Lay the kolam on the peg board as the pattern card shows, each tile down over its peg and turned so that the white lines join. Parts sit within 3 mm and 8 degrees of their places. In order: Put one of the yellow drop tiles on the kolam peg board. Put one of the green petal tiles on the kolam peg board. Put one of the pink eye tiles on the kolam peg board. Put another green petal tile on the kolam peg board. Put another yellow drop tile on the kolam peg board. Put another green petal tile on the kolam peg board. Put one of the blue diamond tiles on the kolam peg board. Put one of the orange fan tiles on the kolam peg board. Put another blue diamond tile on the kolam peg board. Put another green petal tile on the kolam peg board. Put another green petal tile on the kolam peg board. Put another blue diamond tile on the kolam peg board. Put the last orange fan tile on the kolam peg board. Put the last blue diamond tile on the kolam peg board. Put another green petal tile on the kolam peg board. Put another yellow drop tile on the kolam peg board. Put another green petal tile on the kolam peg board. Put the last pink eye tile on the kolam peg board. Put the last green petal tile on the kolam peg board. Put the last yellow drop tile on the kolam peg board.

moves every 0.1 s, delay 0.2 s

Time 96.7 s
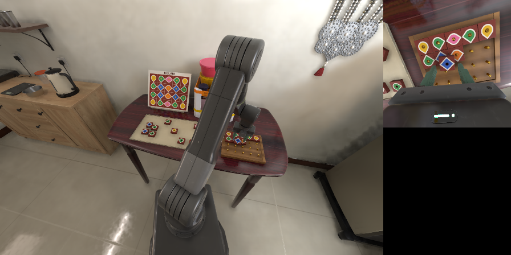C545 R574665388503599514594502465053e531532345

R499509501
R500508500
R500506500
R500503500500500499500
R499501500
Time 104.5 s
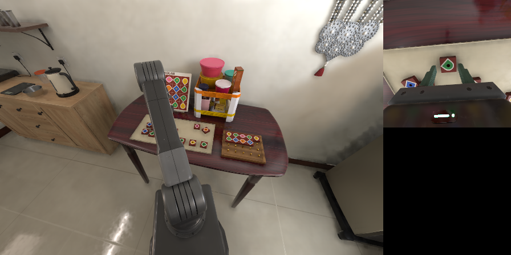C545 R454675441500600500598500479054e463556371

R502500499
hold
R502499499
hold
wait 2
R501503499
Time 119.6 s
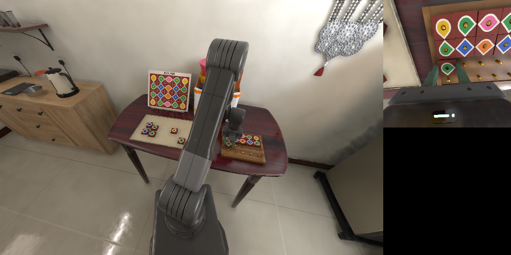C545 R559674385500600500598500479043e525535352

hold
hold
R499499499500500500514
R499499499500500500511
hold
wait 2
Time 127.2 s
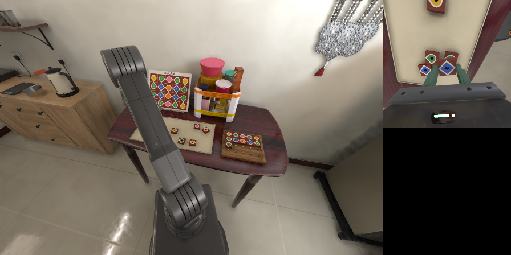C545 R434664413500600500507500400043e452539351

R563499485500484499500
R562499486500484500500
R562500485500483500500
R562500485500483499500
R562499486500483499500
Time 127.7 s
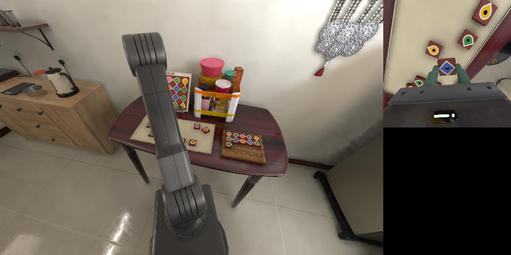C545 R468663405499600500538500408043e469531350

R562499486500484499500
R562499486500484499500
R562499486500483500500
R562500485500483500500
R562500486500483499500
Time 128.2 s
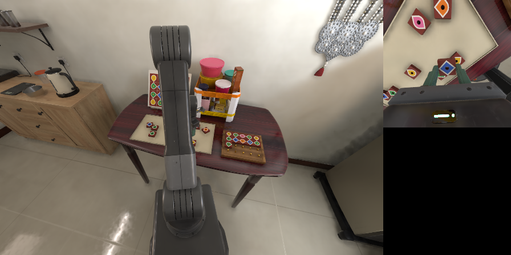C545 R502663398500600500565500424043e487527349

R562499486500483499500
R562501486500484499500
R562503486500484499500
R562506486500483499500
R562508486500483499500
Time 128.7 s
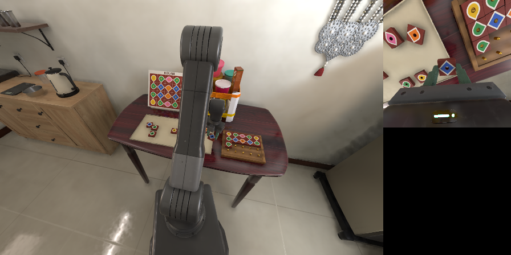C545 R535664390499600500586501448043e507527348

R558509487500485499500
R552509488500486499500
R538507492500490499500
R523504495500494499500
R509501498500497499500
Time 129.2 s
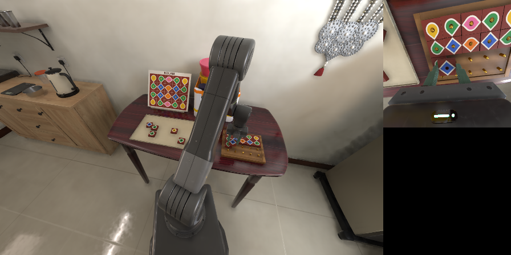C545 R566669383499600500597501475043e526533348

hold
hold
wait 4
R498499499
hold
hold
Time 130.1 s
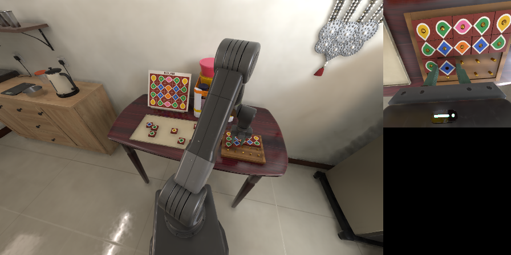C545 R570669383500600500598500479043e530534348

hold
R499501499
R499503499
R499504499
R499504499
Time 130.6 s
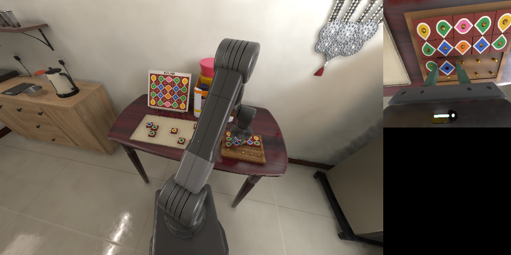C545 R570670383500600500598500479043e530534348

R499504499
R499505499
R499505499
R499505499
hold
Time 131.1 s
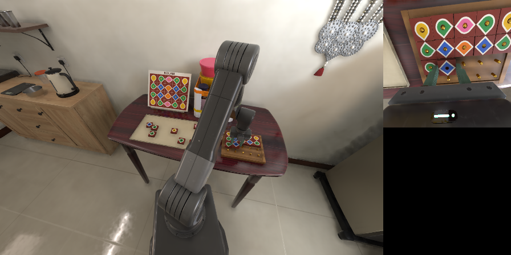C545 R570673383500600500598500479043e531536350

R499500499
hold
hold
R499499499500500500514
R499499499500500500511
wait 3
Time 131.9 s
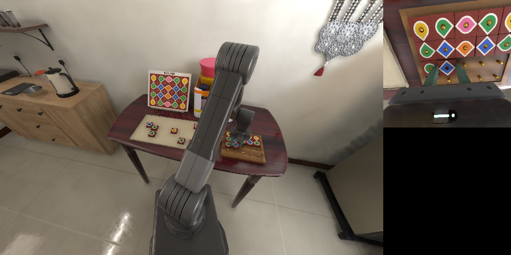C545 R569674383500600500598500479043e531537351

hold
hold
hold
R498491500500499500500
R496483503500498500500
R487481510500494500500
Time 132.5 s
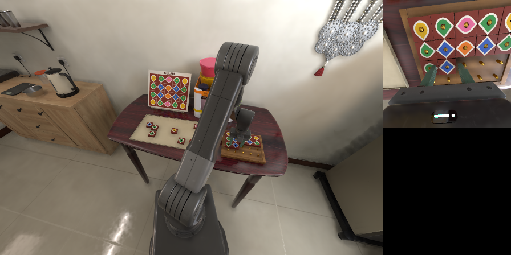C545 R569674383500600500598500479054e531537351

R477485517500489500500
R467489526500484500500
R461493532500481500500
R458499534500479500500
R457505534500478500500
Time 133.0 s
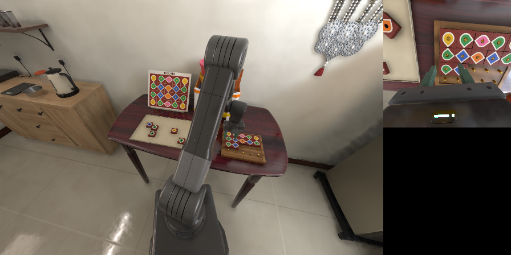C545 R558666392500600500600500498054e523533350

R457509534500478500500
R457511535501479500500
R459513532501480501500
R464513528500482501500
R474510521500487500500
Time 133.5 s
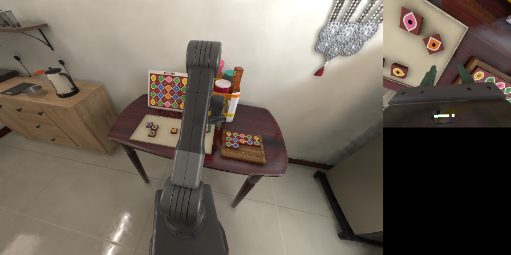C545 R535670412501600500592500538054e509537360

R484507512501492500500
R493503505
hold
hold
hold
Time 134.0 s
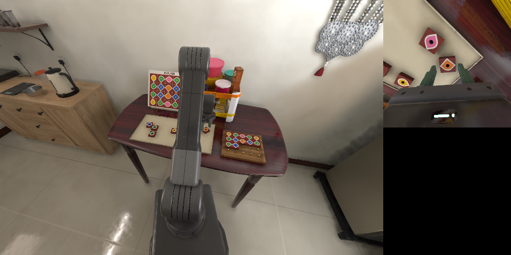C545 R525675420500600500584500554054e503543367

hold
hold
R500499499
hold
R500499499
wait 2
R500504499
R500508499
R500508499
R500505500
R500503499
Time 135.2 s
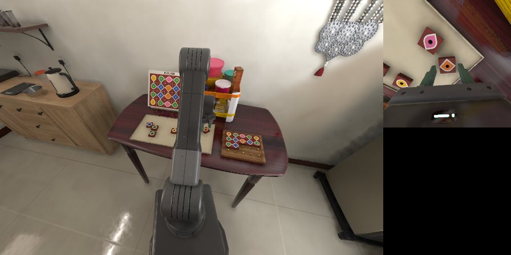C545 R525677420500600500584500554054e503544368

hold
hold
R500499499500500500479
hold
hold
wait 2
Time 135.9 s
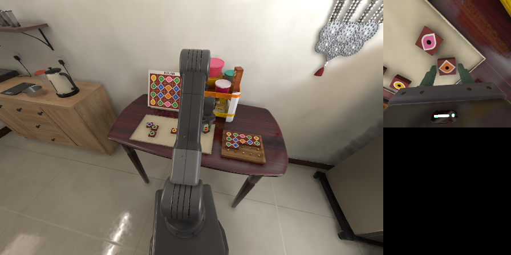C545 R526678420500600500584500554054e503545368

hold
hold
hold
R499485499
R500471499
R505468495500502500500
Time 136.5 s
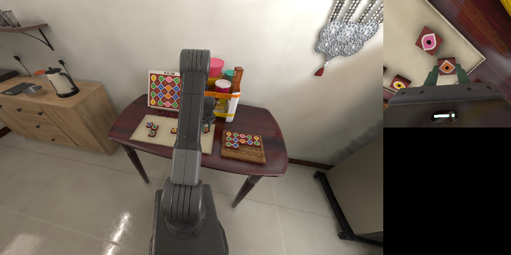C545 R526678420500600500584500554043e503545368

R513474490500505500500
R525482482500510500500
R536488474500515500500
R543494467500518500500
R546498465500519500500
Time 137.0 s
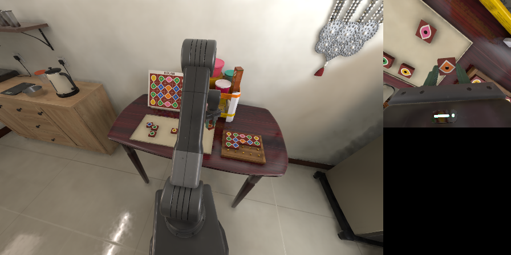C545 R534664414500600500590500544042e506536360

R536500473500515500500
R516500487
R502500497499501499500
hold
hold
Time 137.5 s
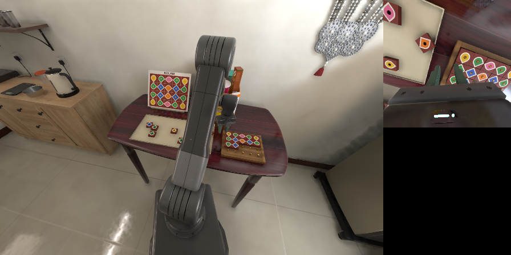C545 R550664402499600501598500521033e516533353

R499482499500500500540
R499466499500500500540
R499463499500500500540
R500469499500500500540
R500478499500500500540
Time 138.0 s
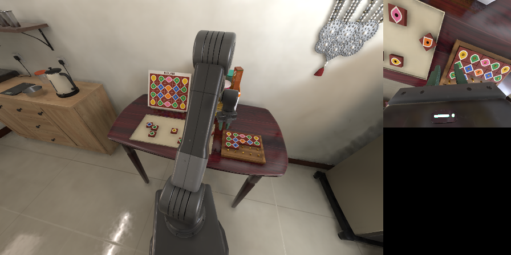C545 R550655402500600500598500521033e515530350

R499486499500500500540
R499493499
hold
hold
hold
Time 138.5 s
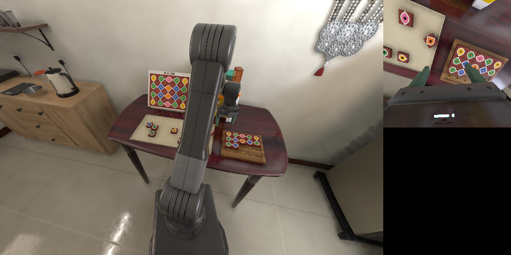C545 R550646402500600500598500521089e513525344

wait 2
R495505502500497499464
R489511505499493498500
R479522511498487497500
R472532515497482496500
R468540518497481495500
R469541517498481495500
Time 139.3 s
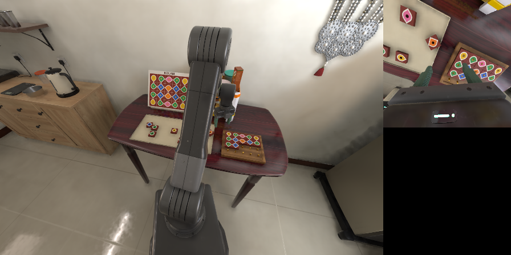C545 R546652405503600498595498532065e511528349

R477533512499485497500
R486521507500491498500
R494509502500496499500
hold
R500499499
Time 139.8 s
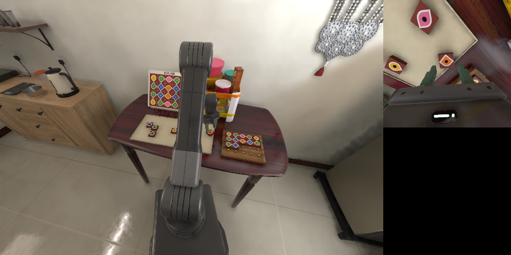C545 R533670412511599496581494558053e503539363

hold
R500500500
R500505500501500500500
R500509499502500500500
R501511499
R501510499
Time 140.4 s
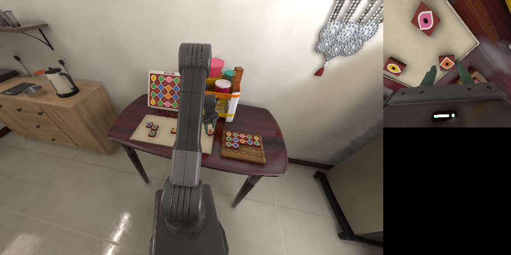C545 R532672413511599496580493559053e503540364

R501507500
R500505499
R500503499
hold
hold
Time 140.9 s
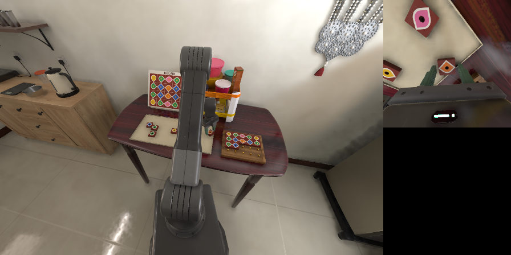C545 R533677413511599498580493559053e504543366

R499499499500500500480
hold
hold
R500499499
hold
hold
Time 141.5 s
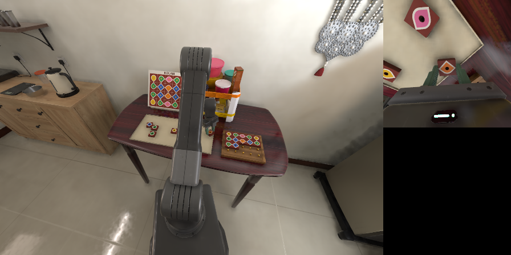C545 R533677413511599497580493559043e504543367

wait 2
R500486499
R501473498
R505470494501503500500
R513475490500507501500
R526482482500514502500
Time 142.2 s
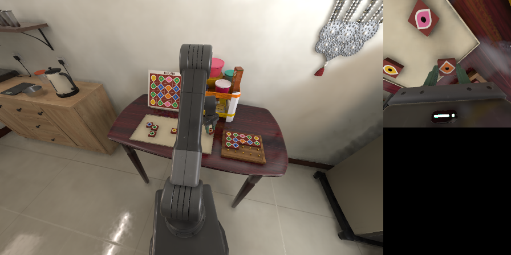C545 R533672413511599498580493559043e504540363

R539489473501520502500
R547497467502523502500
R550502465502525503500
R550506465501526503500
R550508465501526502500
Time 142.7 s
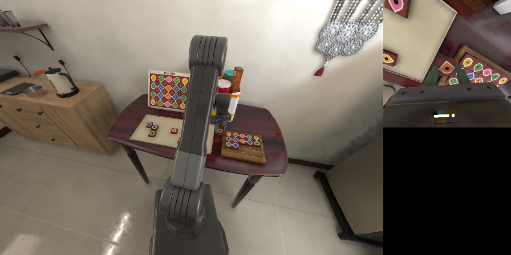C545 R549664402507600497594495533043e514533354

R547508467502524502500
R543507470502521501500
R531506478502516500500
R518504486501510500500
R507502493
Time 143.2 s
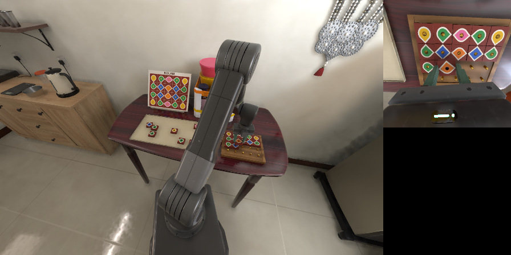C545 R576668384500600499599500487043e533535348

R501500498
hold
hold
hold
hold
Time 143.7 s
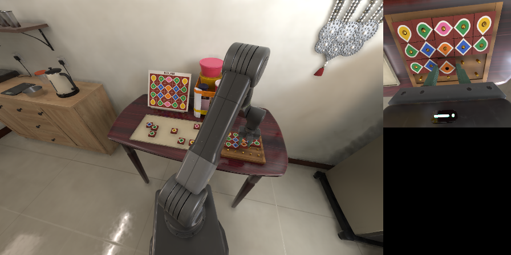C545 R581670381500600500598500479043e536536347

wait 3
R498500500
R498502499
R499504499
R500504499
R499504499
R499505499
R499505500
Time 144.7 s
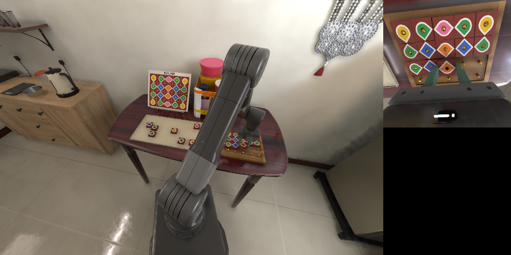C545 R580671381500600500598500479043e537537348

R499505500
R499503499
hold
hold
R499499499500500500514
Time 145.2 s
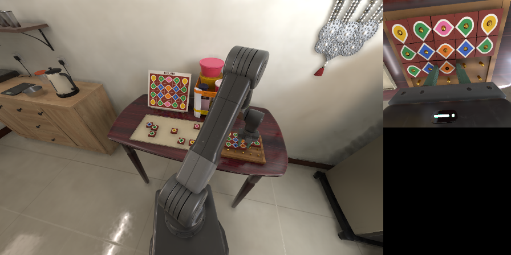C545 R580674381500600500598500479043e538539349

R499499499500500500511
hold
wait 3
R498490500
R494483501500501500500
R481482505500504500500
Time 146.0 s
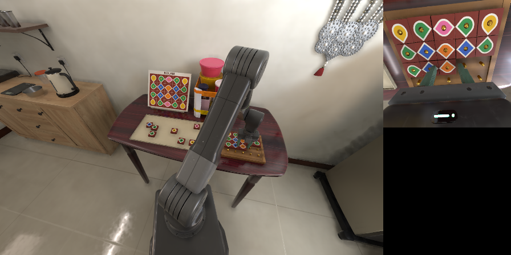C545 R580674381500600500598500479054e538539349

R467485510500508500500
R453488515500511500500
R444492518500513500500
R439496520500514500500
R438499520501514500500
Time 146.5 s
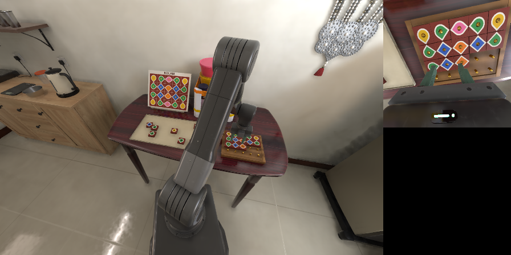C545 R567666385500600500595500468054e527532348

R438500519501514500500
R438499519500514501500
R438499520500514501500
R438499521501514501500
R437499521501514501500
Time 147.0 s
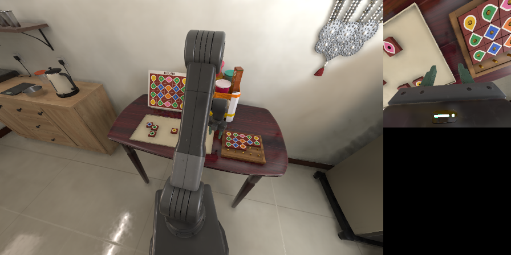C545 R534665396501600499583499444054e507530352

R437499520500514500500
R438500520500514500500
R438500520501513501500
R438500520501513501500
R438499520500514501500
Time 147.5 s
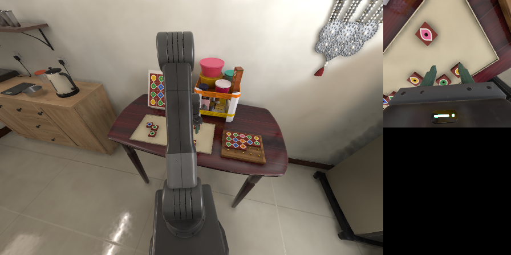C545 R500665407501600500565499424054e487531355

R439500521500514501500
R439500521500514501500
R438502520500514501500
R438505520501514500500
R439509520501514500500
